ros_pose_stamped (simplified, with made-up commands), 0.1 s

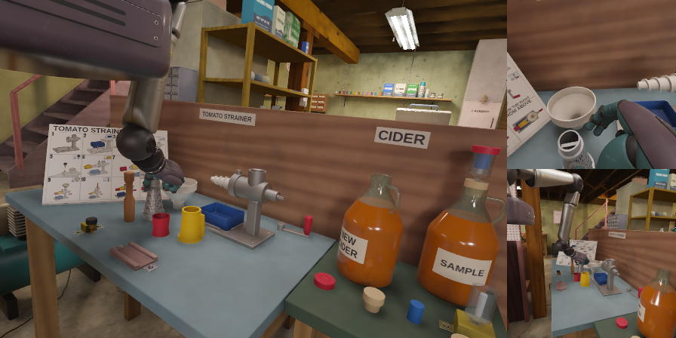R 450 301 872, 16 62 -76, 97 -26 0, 50, tips 15 14 124, 24 79 125, 6 80 125, -10 40 66, -21 39 59. Camera -37 -335 1110, 82 53 -21, 56 -82 9
pose: {position: {x: 0.4497, y: 0.3006, z: 0.8718}, orientation: {x: -0.744, y: -0.573, z: -0.272, w: 0.210}}
gripper: {position: 0.0504}
thumb: {thumb_x: 0.0154, thumb_y: 0.0141, thumb_z: 0.1242}
index: {index_x: 0.0239, index_y: 0.0793, index_z: 0.1253}
middle: {middle_x: 0.0063, middle_y: 0.0798, middle_z: 0.1254}
ring: {ring_x: -0.0099, ring_y: 0.0405, ring_z: 0.0661}
little: {little_x: -0.0212, little_y: 0.0395, little_z: 0.0590}

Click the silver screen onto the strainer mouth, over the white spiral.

pose: {position: {x: 0.4529, y: 0.3199, z: 0.8479}, orientation: {x: -0.744, y: -0.573, z: -0.272, w: 0.210}}
gripper: {position: 0.0487}
thumb: {thumb_x: 0.0154, thumb_y: 0.0147, thumb_z: 0.1243}
index: {index_x: 0.0240, index_y: 0.0788, index_z: 0.1257}
middle: {middle_x: 0.0063, middle_y: 0.0783, middle_z: 0.1249}
ring: {ring_x: -0.0099, ring_y: 0.0395, ring_z: 0.0661}
little: {little_x: -0.0213, little_y: 0.0395, little_z: 0.0588}
